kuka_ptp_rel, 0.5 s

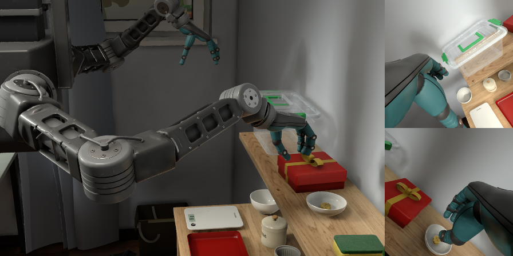R joints 72 56 -65 98 -125 50 -149, 677 -243 557, 32 9 -95, 91 26 33, 26, tips 15 25 125, 21 66 126, 4 67 126, -12 66 122. L joints 63 64 -30 116 68 -98 36, 509 336 664, 0 0 -100, -100 0 0, 96, tips 15 12 123, 21 -106 124, 4 -106 125, -13 -107 122. Torso joints 622. Base. Camera 306 -1367 1027, 10 94 -33, 99 -10 0

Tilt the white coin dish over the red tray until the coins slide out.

R: PTP_REL {A1 -4.00, A2 1.46, A3 -0.66, A4 -5.89, A5 4.93, A6 -12.94, A7 -10.09}
R: GRIP(8.9)
R: SET_thumb({thumb_x 0.6, thumb_y 11.5, thumb_z -3.2})
R: SET_index({index_x 0.0, index_y -7.2, index_z -2.3})
R: SET_middle({middle_x 0.0, middle_y -4.2, middle_z -1.8})
